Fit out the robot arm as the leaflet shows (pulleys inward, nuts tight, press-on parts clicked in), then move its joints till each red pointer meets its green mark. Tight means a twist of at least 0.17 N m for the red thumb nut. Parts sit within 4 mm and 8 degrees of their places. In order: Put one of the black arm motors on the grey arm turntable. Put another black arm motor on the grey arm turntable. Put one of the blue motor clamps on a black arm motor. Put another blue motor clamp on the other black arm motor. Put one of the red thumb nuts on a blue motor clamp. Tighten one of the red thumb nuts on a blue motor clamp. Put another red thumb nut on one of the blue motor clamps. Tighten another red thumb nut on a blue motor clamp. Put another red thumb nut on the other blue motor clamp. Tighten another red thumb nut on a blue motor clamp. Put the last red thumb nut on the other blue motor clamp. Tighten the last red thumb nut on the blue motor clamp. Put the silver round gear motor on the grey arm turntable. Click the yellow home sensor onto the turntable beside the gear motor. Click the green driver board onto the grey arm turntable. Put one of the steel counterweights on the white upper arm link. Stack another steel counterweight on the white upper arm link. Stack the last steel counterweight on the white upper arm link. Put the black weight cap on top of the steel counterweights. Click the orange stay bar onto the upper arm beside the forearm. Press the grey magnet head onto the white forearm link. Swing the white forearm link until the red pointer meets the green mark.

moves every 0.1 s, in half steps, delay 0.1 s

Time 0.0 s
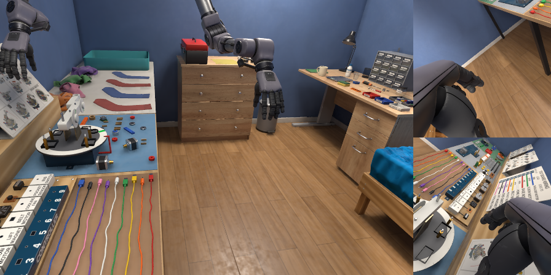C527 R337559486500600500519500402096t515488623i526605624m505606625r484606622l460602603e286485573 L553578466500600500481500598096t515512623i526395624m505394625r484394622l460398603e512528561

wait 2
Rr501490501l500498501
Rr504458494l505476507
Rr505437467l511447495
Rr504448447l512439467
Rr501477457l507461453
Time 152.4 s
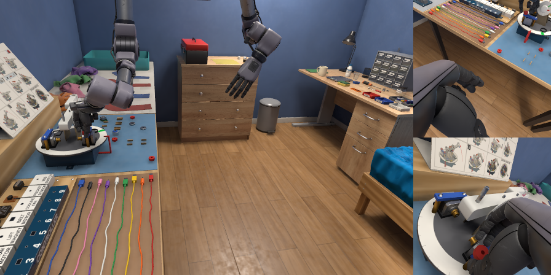C527 R394603455487599502429489570030t516525624i523571625m505570625r489540564l473538556e421540515 L533571520464581547540468586096t515512623i526395624m505394625r484394622l460398603e559523599

Rt499498500
hold
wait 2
R502498504499494502500
R505494506499486502500
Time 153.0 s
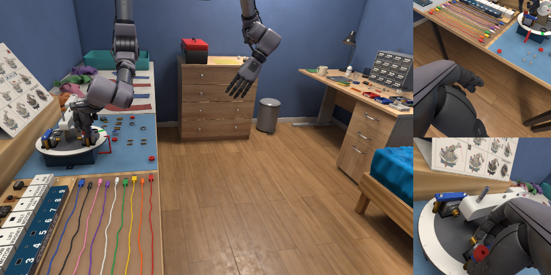C527 R394603455487599501429489569034t515523624i523571625m505571626r489540566l473538559e421540515 L533571520464581547540468586096t515512623i526395624m505394625r484394622l460398603e559523599

R506496505502464501500
R502498501506440502500
R502502501509420502500
R502502501510404503500
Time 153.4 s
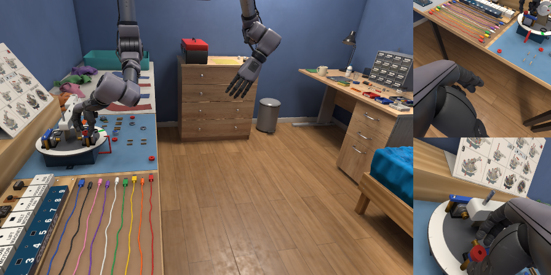C527 R395602456486599500413488549034t515522624i523571625m505571626r489540566l473538559e423541523 L533571520464581547540468586096t515512623i526395624m505394625r484394622l460398603e559523598

R503500502510398503500
R503500502509398501500
R500500503509398501500
R499500502508400503500
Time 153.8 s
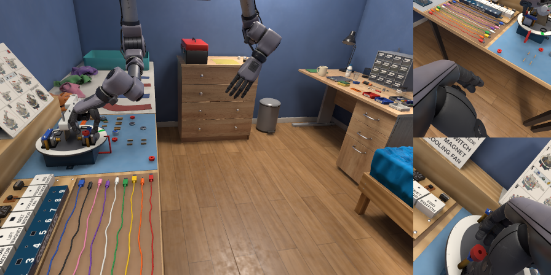C527 R395602456486599497407486467034t515522624i523571625m505572626r489540566l473538559e422541544 L533571520464581547540468586096t515512623i526395624m505394625r484394622l460398603e559523598

R500500500509396501500
R500500503509398501500
R499498502507412500500
R500498500506430499500
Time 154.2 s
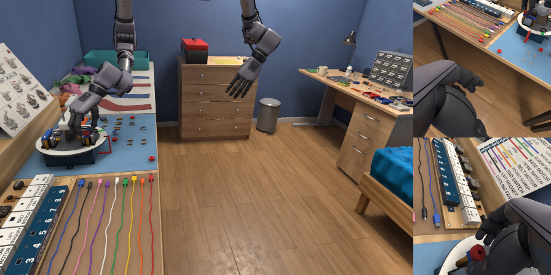C527 R395602457487599494456489411034t515522624i523571625m505572626r489540566l473538559e409537559 L533571520464581547540468586096t515512623i526395624m505394625r484394622l460398603e559523598

R500498500503458500500
hold
hold
hold
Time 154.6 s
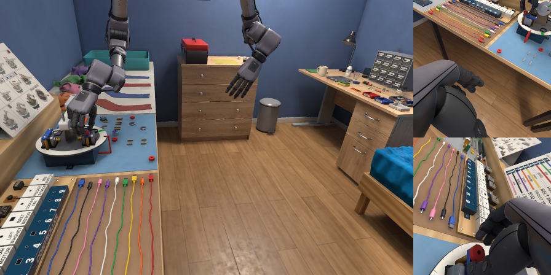C527 R395602457488599493481491402034t515522624i523571625m505572626r489540566l473538559e400534562 L533571520464581547540468586096t515512623i526395624m505394625r484394622l460398603e559523599

R500502500503470500500
R499502502507438500500
R494498501509420502500
R498498499510410503500
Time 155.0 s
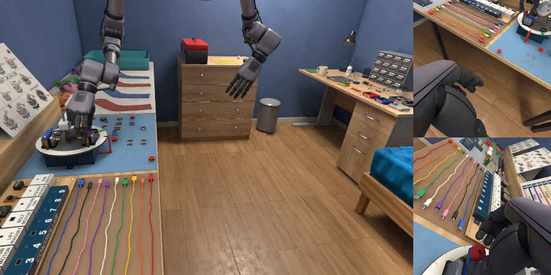C527 R395602457490599494510495401034t515522624i523571625m505572626r489540566l473538559e394533562 L533571520464581547540468586096t515512623i526395624m505394625r484394622l460398603e559523599

R498498499510400503500
R498498499512398501500
R498496499513396499500
R500496500513400499500
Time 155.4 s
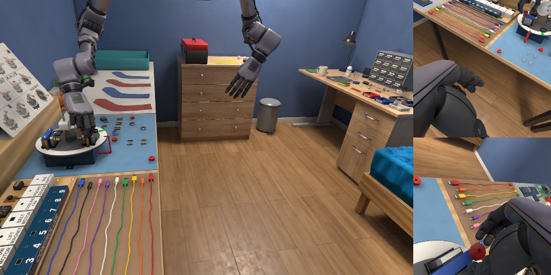C527 R395603457491599494575503434034t515522624i523571625m505572626r489540566l473538559e373526551 L533571520464581547540468586096t515512623i526395624m505394625r484394622l460398603e559523599

R498498499513396499500
R498498499513400499500
R500496497513410499500
R501498498512424501500
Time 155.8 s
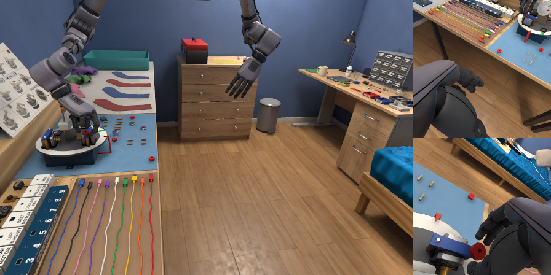C527 R395602457493600496600507503034t515522624i523571625m505572626r489540566l473538559e371526533 L533571520464581547540468586096t515512623i526395624m505394625r484394622l460398603e559523599

R501498498507454500500
hold
hold
hold
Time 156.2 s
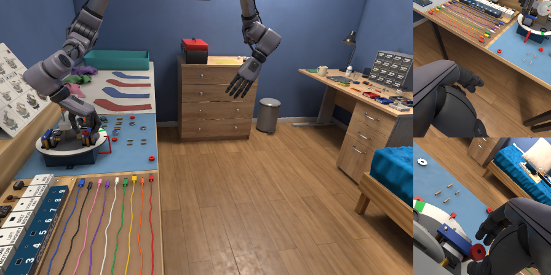C527 R395602457494600498595506531034t515522624i523571625m505572626r489540566l473538559e377530523 L533571520464581547540468586096t515512623i526395624m505394625r484394622l460398603e559523599

hold
hold
R500504500t500504500i500498500m500496500
R500506500502498501500t500506500i499495500m500495500
R500506500i499491500m500494500
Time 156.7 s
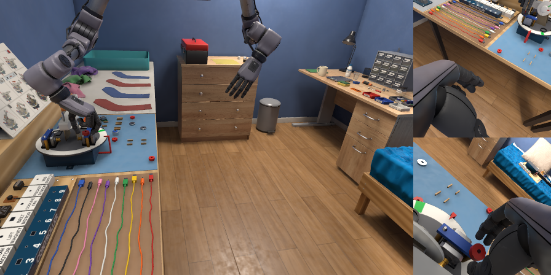C527 R395602457494600499595506531033t515523624i523571625m505571626r489540566l473538559e378530523 L533571520464581547540468586096t515512623i526395624m505394625r484394622l460398603e559523599

R500502500500500500500t500505500i500496500m500494500
Rt500504500i500496500m500495500
Rt500504499i500499500m500498499
Rt501513496i500494498m500495497r500500498l500500498
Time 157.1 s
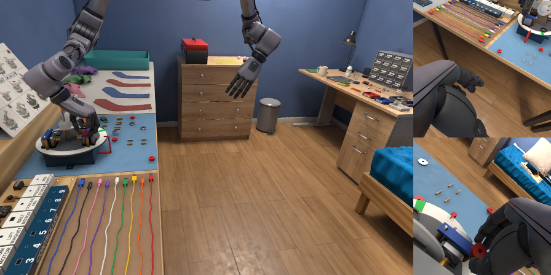C527 R395603457494600499595506532020t515529625i522565625m505563626r489540566l473538559e378530523 L533571520464581547540468586096t515512623i526395624m505394625r484394622l460398603e559523599

Rt502521492i499490496m500491495r500500497
Rt503521492l500500497
Rt503521493i499489497r500500497
Rt503521493i499489497m500491497r500500497l500500498
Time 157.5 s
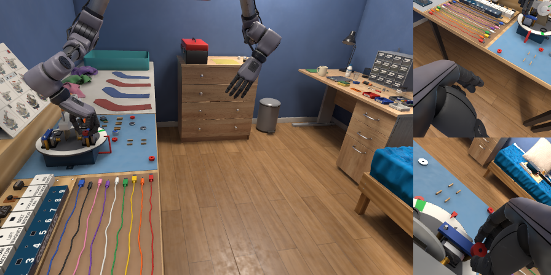C527 R395603457494600499595506532016t514531624i522563624m505562624r489540563l473538557e378530523 L533571520464581547540468586096t515512623i526395624m505394625r484394622l460398603e559523599

Rt503522492l500500498
R502500501500504500500m500492497r500500497l500500498
R502500501497524500500t503520493i499490497m500493497l500501498
R502500501494548498500t504519493i499491497m500494497r500501497l500501498
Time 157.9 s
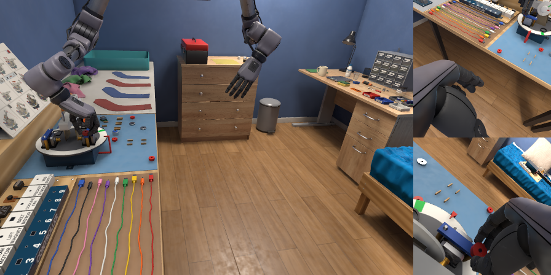C527 R395603457493600499596506528016t514531624i522563625m505562624r489540559l473538554e378530523 L533571519464581547540468586096t515512623i526395624m505394625r484394622l460398603e559523599

R502500501494558498500t504518494l500501498
R503498500494556498500t506517494i499493497r500501498l500501498
R501498498494536498500t507517495i499493498r500501499
Rt508518494m500492497r500501499l500501499
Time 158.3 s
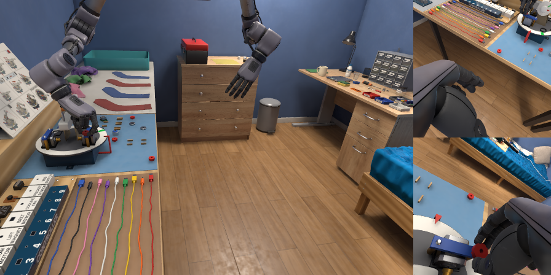C527 R395603458494600498599506489016t512531623i522561624m505564625r488541557l472539552e371526532 L533571520464581547540468586096t515512623i526395624m505394625r484394622l460398603e559523599

R501498496t506520493m500490496r500501499
hold
Rt507524491i499491497m500488495
Rt508532486i499487495m500484493
R501498496500502500500t508533485i499486495
R501498496497516500500t508534484i499485494m500482492
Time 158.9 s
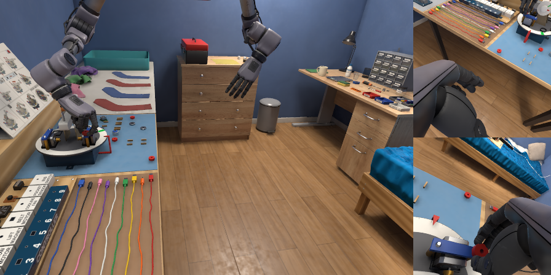C527 R395603458494600498599505487015t514532623i522560624m505563625r488543556l472540551e370526534 L533571520464581547540468586096t515512623i526395624m505394625r484394622l460398603e559523599

R502498494496530499500t508533485
R502498497496540499500i499487495m500483492
R501498496494546501500t508531487i499489496m500484493
R502500497493544500500t509530488i499491497
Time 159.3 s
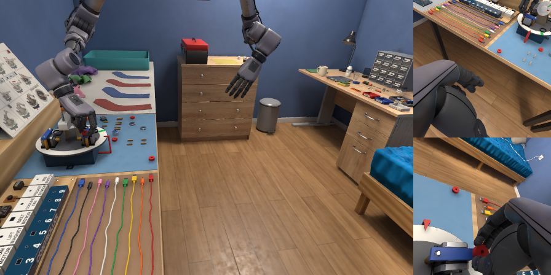C527 R395603457494600497593505464014t512531623i521558624m505564625r488543556l472540551e369524539 L533571520464581547540468586096t515512623i526395624m505394625r484394622l460398603e559523599

R502498497496534499500t511528489i499492498m500485494
R502498497497520500500t512527490i499494498
R502498497497508500500t512525491i500495498m500486494
Rt512523492i500496499
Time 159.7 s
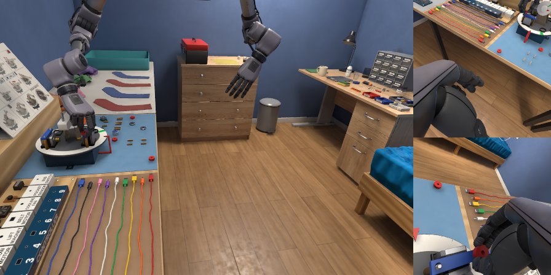C527 R395603457493600496584503446015t511531624i521557624m505564625r488543556l472540551e369524545 L533571520464581547540468586096t515512623i526395624m505394625r484394622l460398603e559523599

Rt512522493i500497499m500487495
Rt509517495i500498499m500491496
Rt502506499i500499500m500497499
Rt494496500i500501500m500501500
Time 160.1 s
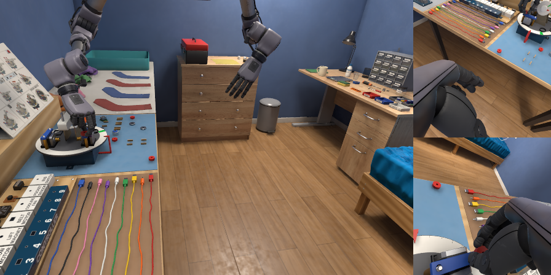C527 R395603457493600495584503445011t519534624i521557624m505563625r488543556l472540551e369524545 L533571520464581547540468586096t515512623i526395624m505394625r484394622l460398603e559523599

Rt494496500i500502500m500501500
R497500498t494497500i500502500m500501500
R497500498t495498500i500502500m500502500
Rt496497499i500504500m500504500
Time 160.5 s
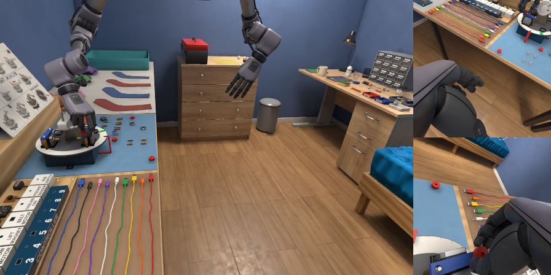C527 R395603457494600495583503445018t515529624i521558624m505565625r488543556l472540551e369524545 L533571520464581547540468586096t515512623i526395624m505394625r484394622l460398603e559523599

Rt498493500i501508501m500506500r500499503l500499502
Rt500491500i501511501m500507500r500498506l501498505
Rt502494500i501509501r500498508l501498506
Rt503498501m500502500l500499505
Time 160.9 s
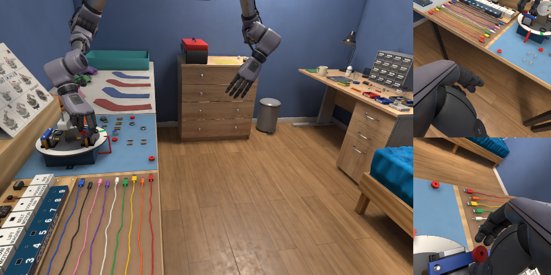C527 R395603457493600495583503445034t512521624i522568625m505572625r488541560l473538554e369524545 L533571520464581547540468586096t515512623i526395624m505394625r484394622l460398603e559523599

Rt503501501r500500504l500500504
R500498500t502502500i500501500m500499500
R500488500r500500502
R499480502
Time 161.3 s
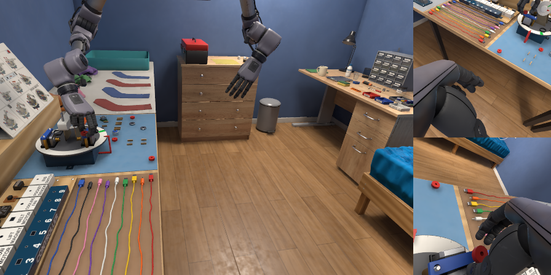C527 R395603457493600495583503445037t515520625i523571625m505573625r489540565l473538559e369524545 L533571520464581547540468586096t515512623i526395624m505394625r484394622l460398603e559523599

R499486502i500501500
R500496500
hold
hold
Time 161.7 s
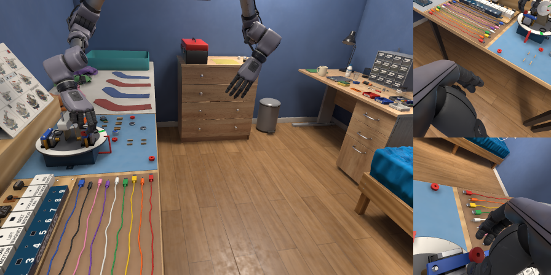C527 R395600457493600495583503445036t515522624i523572625m505572625r489540566l473538559e367523546 L533571520464581547540468586096t515512623i526395624m505394625r484394622l460398603e559523599

R500478500
R500456500
R498454499
R500462500
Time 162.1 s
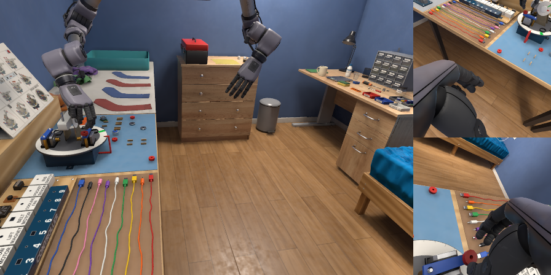C527 R395594457493600495583503445036t515522624i523572625m505572625r489540566l473538559e364520546 L533571520464581547540468586096t515512623i526395624m505394625r484394622l460398603e559523599

R502478501
R500494500
hold
hold
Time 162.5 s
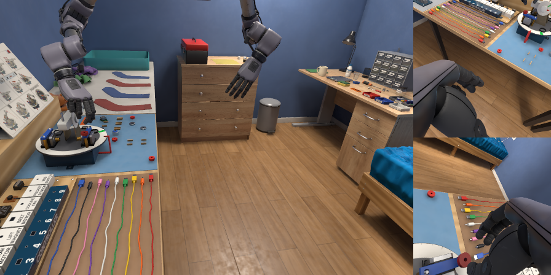C527 R395590457493600495583503445036t515522624i523572625m505572625r489540566l473538559e360516546 L533571520464581547540468586096t515512623i526395624m505394625r484394622l460398603e559523599

hold
B502502497
B507506491
B512510484
B516513478
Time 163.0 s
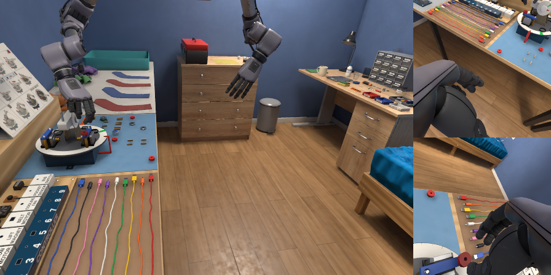C527 R395590457493600495583503444036t515522624i523572625m505572625r489540566l473538559e361516546 L534571518465581547541468585096t515512623i526395624m505394625r484394622l460398603e561523596

B521517472
B526521465
B530524460
B534527455
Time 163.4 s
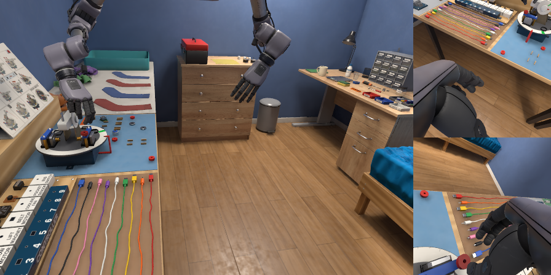C527 R396590456493600496579503438036t515522624i523572625m505572625r489540566l473538559e370516548 L538571508468581550547468582096t515512623i526395624m505394625r484394622l460398603e573523581

B539530449
B542532444
B544534441
B548537437
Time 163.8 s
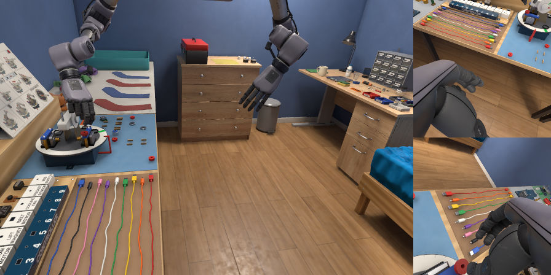C527 R397590455492600497567503426036t515522624i523573625m505572625r489540566l473538559e385516549 L547571481477581554560468573096t515512623i526395624m505394625r484394622l460398603e591523551

B551539433
B553540430
B555541427
B557542425
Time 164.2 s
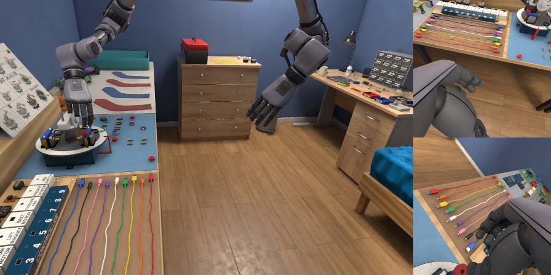C527 R399590453492600498553503415036t515522624i523573625m505572625r489540566l473538559e406516548 L550571453487581558572468562096t515512623i526395624m505394625r484394622l460398603e608523508

B557543425
B559544424
B559544424
B556542426
